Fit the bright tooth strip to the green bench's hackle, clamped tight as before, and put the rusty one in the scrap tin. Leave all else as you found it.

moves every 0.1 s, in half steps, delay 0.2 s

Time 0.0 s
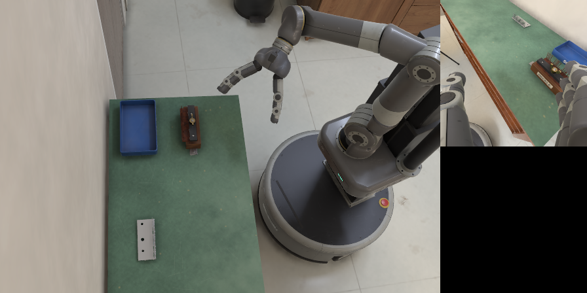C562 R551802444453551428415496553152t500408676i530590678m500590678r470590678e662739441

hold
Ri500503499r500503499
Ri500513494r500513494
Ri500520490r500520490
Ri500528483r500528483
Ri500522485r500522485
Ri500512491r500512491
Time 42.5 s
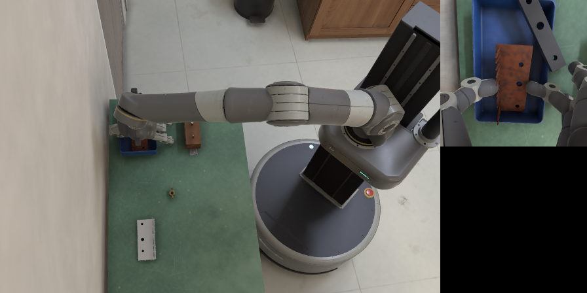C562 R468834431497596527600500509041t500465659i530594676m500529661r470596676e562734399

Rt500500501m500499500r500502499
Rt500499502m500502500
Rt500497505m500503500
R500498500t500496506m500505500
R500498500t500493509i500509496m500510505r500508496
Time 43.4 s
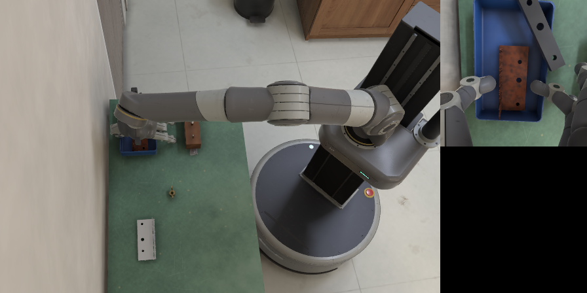C562 R468832431497596527600500509056t500458669i530606671m500537666r470607670e562733399

R503460485498500501500t500502497i500510492r500509493
R507466456493500504500t500504495i500507494m500500499r500507495
R511480425489500505500t500504495
R513492406487498509500t500502497r500502498
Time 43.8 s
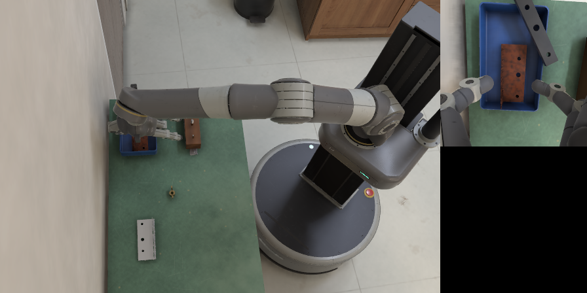C562 R468826428496596526600501509059t500456668i530621660m500539666r470621660e564731399

R514500396485498510500t500500499e531472482
R516500395484498508500t500500499
R514500396484498508500
R514500396484498508500
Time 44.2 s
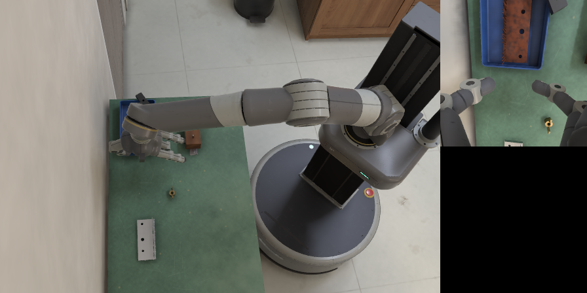C562 R471824407490598516599509510056t500459664i530624657m500539666r470624657e570725395

R516500395485498510500
R516502395485498510500
R515500393484498508500e528496463
R514500396484498508500e532504448
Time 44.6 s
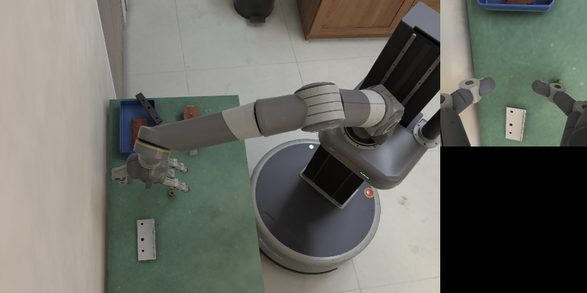C562 R474825383483598504598517510056t500459663i530624657m500539666r470624657e577721390

R515502398485498510500e534508444
R513502402485498510500e531506455
R511502416487498509500e525508465
R508500437489498505500e520506474
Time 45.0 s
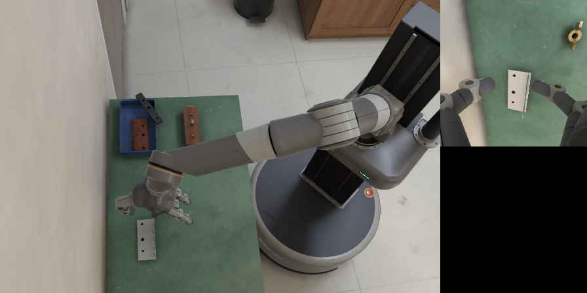C562 R477825360476597493597525508056t500459663i530624657m500539666r470624657e584721379

R507500461493498504500
R502498486
hold
hold
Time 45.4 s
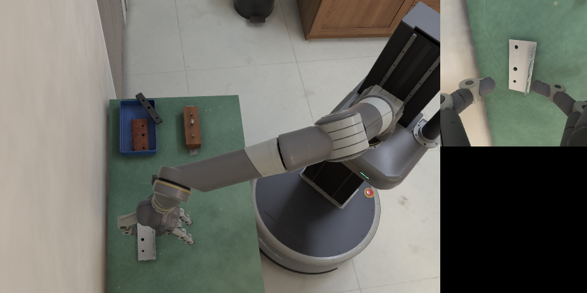C562 R479825347472595486595529508056t500459663i530624657m500539666r470624657e588723373

hold
R499502498504500494500
R496504497506500486500
R495508496510500479500
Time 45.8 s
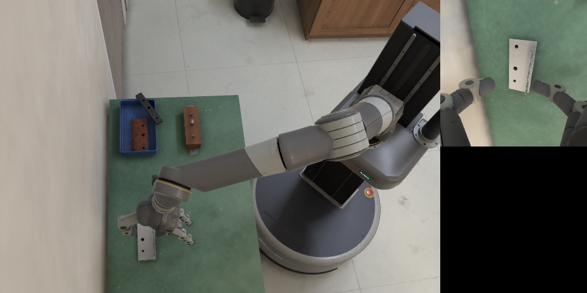C562 R479825347473595486596528508056t500459663i530624657m500539666r470624657e588722374

R495510498512500476500
R496510497513500473500
R496514497514500475500
R497532499509500482500
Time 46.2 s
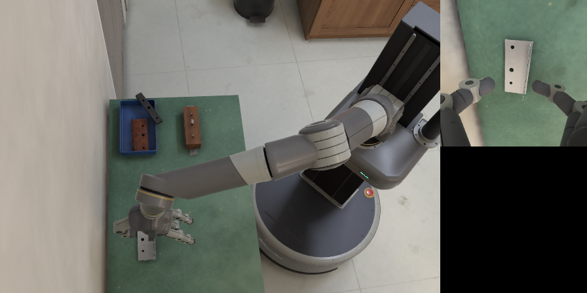C562 R478827347489599494599512510056t500459663i530624657m500539666r470624657e581731372

R499548498503500492500
R500546500501500497500
R502534499
R500520500
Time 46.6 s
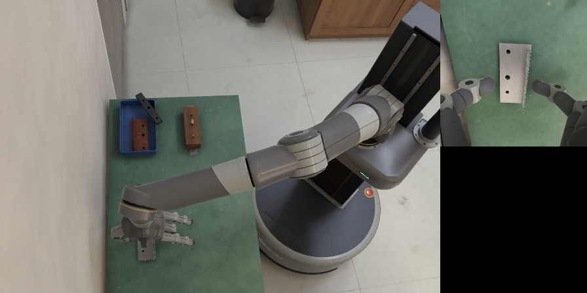C562 R478834347500600500600500510056t500459663i530624657m500539666r470624657e572744372

hold
hold
hold
R500502500t500505495m500494495
R500504500
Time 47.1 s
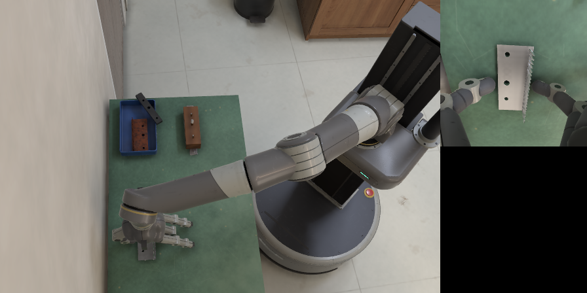C562 R478838347500600500600500510056t500459663i530624657m500539666r470624657e571746371

R500506500
R500504500t500502498m500496498
R500504500
Rt500501500m500494500
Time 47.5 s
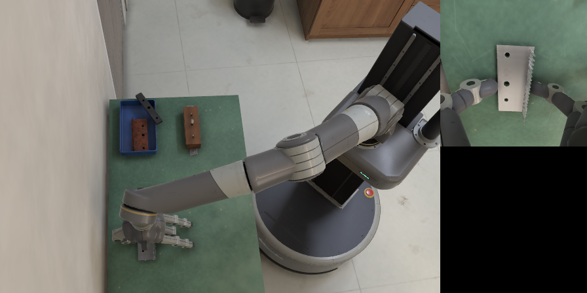C562 R478839346500600500600500510046t500464658i530624657m500533661r470624657e571747371

Rt500502501m500499500
hold
R500500500t500500501m500496498r500500501
R500498500t500501500i500497503m500493498r500497503
Rt500504498i500495504m500491497r500494505
Ri500494505m500491497r500493506
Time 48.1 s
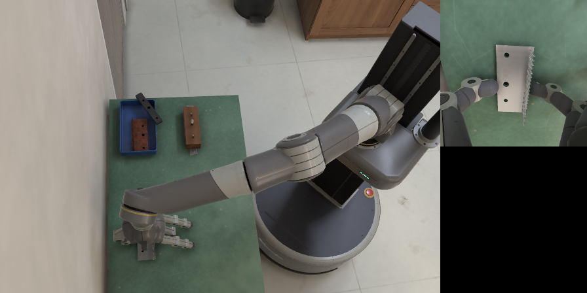C562 R478839346500600500600500510042t500465658i530624657m500530660r470625657e571747371

R500496500t500506497i500493506m500490497r500492506
Ri500494505r500492506
R500494500t500507496i500493505m500489496r500493505
Rt500508497i500494504m500488496r500494504
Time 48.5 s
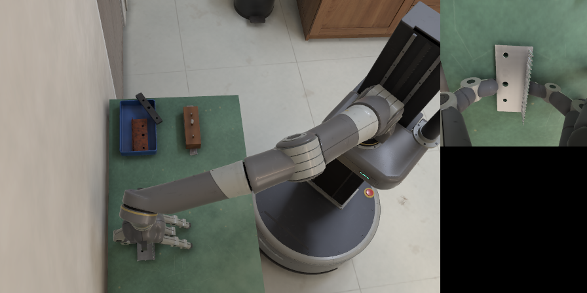C562 R478839346500600500600500510041t500465659i530618662m500529660r470618663e571747371

Ri500494504m500487495r500494504
R501496502t500508496i500494504m500486494r500495503
Rt500509496i500494504r500495503
Ri500495503m500485494r500495503
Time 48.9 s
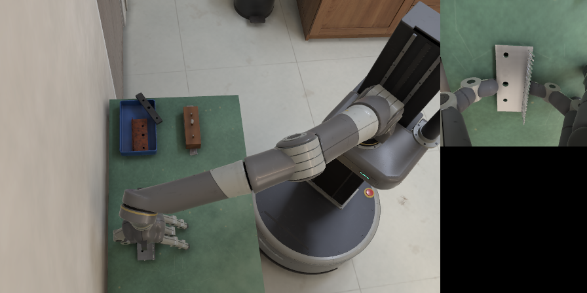C562 R478838346500600500600500510041t500465659i530611667m500529661r470611668e571747371

Rt500510496i500495503m500484493r500495503
Rt500511495i500495503r500494503
R500496500i500494503m500483492r500494503
R500478500i500494503m500482492r500494503
R510462502t500512494i500494503m500481491r500495503
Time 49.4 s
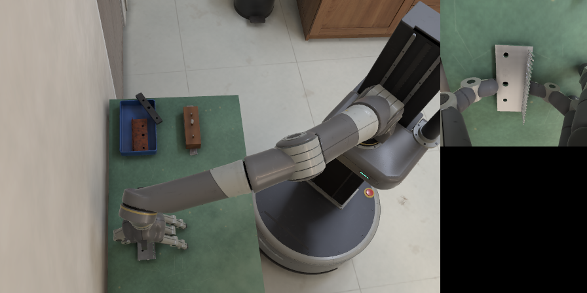C562 R478838347501600500600499510041t500465659i530606670m500529661r470606670e571747371

R541462510i500495502r500496503
R572474517t500513494i500496502m500480490r500496502
R580500520i500496502m500479490r500496502
R572522517
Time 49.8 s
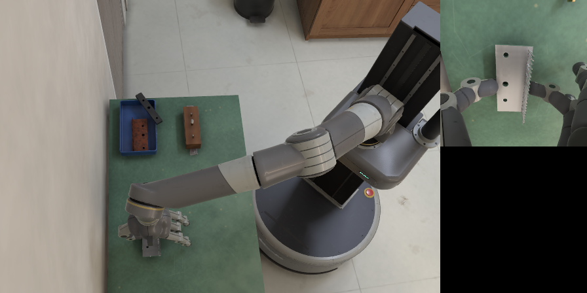C562 R484832348500600500600500510041t500465659i530599674m500529661r470600674e575740371

R541534510501500497500
R513532503i500498501r500498501
R499522503
hold
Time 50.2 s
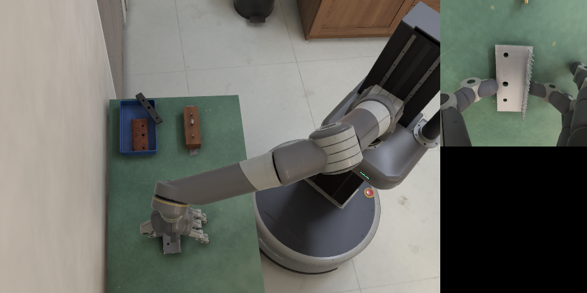C562 R496837351500600500599500510041t500465659i530597675m500529661r470597675e586729369

hold
hold
Rt500510496i500498501m500484493
R502506499t500504499i500499500m500494498r500499500
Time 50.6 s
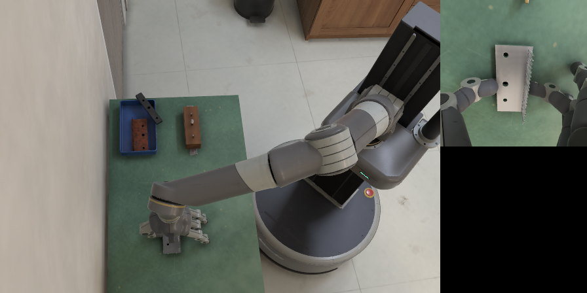C562 R496837351503600500600497509041t500465659i530597675m500529661r470597675e584731369

R502502499t500499501i500501500m500501500r500501500
R500500500t500498504i500501500m500502500r500501500
R500498500t500497505m500504500
R500494500t500495508i500499500m500505500r500499500
R500478500t500495505i500507496m500509505r500511493
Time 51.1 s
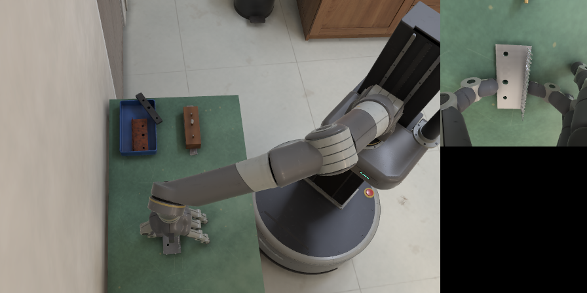C562 R496837351502600500600498510042t500464660i530598675m500529661r470598675e584731369

R500460500499496503500t500499499i500520488m500507505r500518489
R500458500499478503500t500500498i500520487
R500470500498456505500t500500498i500517488m500501501r500513491
R500484500499438507500i500510492r500510492
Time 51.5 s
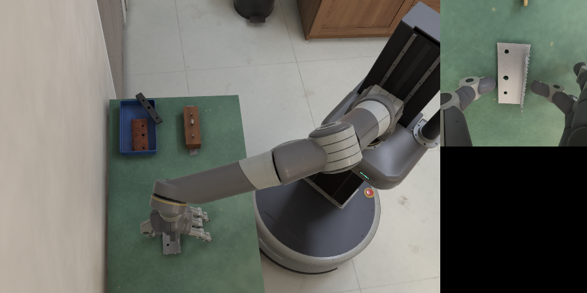C562 R496832351501600500599500511055t500459666i530605671m500538665r470607670e586728370

R500490500499430507500r500508493e500470531
R500492500499426507500i500503497
R501492502499426507500r500503498
R503494501500428509500
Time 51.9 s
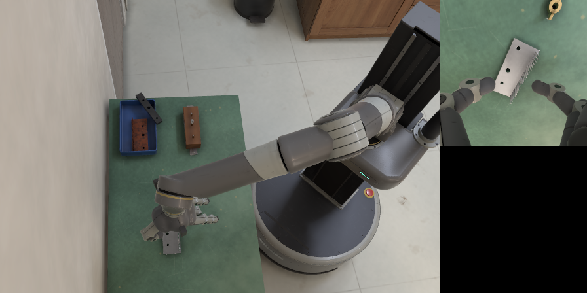C562 R496828351496600498585504552056t500459665i530623659m500539666r470622659e587722375

R500494500503428510500i500501499
R500494500503426510500
R500494500504428512500i500501500
R501492502505428511500
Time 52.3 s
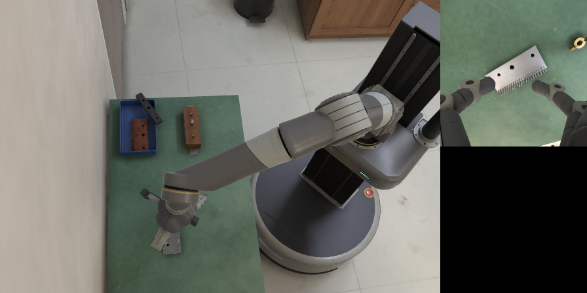C562 R496826351491600495543508590056t500459664i530624657m500539666r470625657e588716381

R503492501505428511500
R500494500506428512500
R500494500508428512500
R500494500509428513500
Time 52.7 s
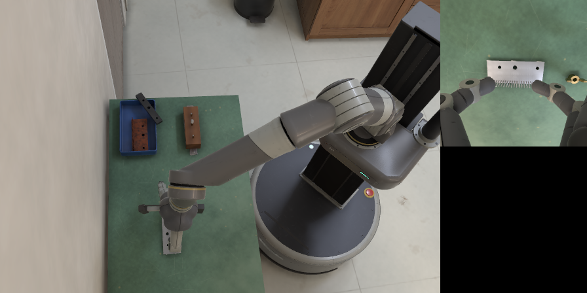C562 R496825351486599493487505599056t500460664i530625656m500539666r470625657e588712387

R501494502509428513500
R503492501509428513500
R501494502512428514500
R500494500513430516500
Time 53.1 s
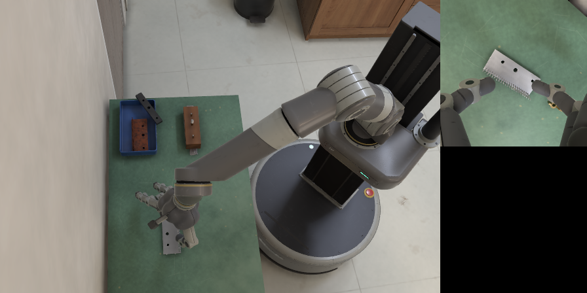C562 R496824351481598490436495577056t500460664i530625657m500539666r470625657e589709393

R500494500513430516500
R500492500514432515500
R501496502514436513500
R500512500510454511500
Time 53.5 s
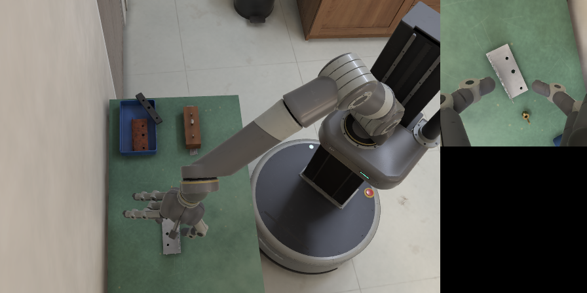C562 R496822351476596487407480530056t500460664i530625657m500539666r470625657e589706398

R500524500505474506500
R502518499503488501500
hold
hold
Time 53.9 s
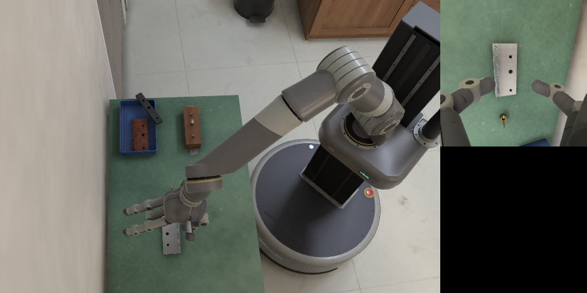C562 R496824351473595486404472493056t500460664i530625657m500539666r470625657e588706401

hold
R498504501504502494500
R497506499507502487500e478518496
R496508497511500481500
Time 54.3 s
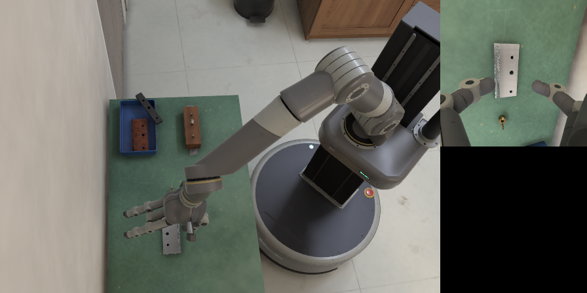C562 R496825351473595485404472492056t500460664i530625657m500539666r470625657e588706402

R497508499512500476500
R496510497513500473500
R496514497514500475500
R497530499510500484500
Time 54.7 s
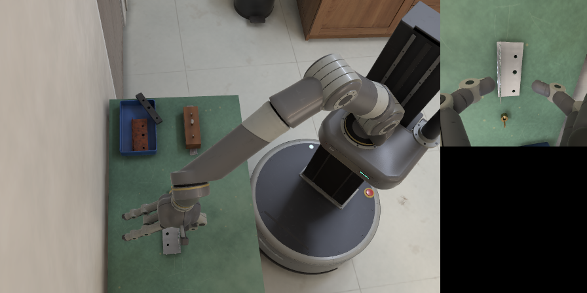C562 R496826351486599493401486491056t500460664i530625657m500539666r470625657e581712399

R500546500504500491500
R500546500
R500536500
R500520500
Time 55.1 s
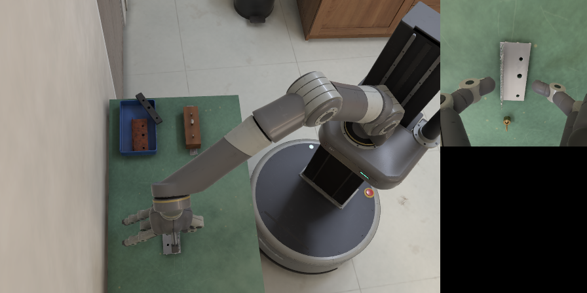C562 R496833351500600500400500490056t500460664i530625657m500539666r470625657e574721394

hold
hold
hold
R500502500t500502497m500495494
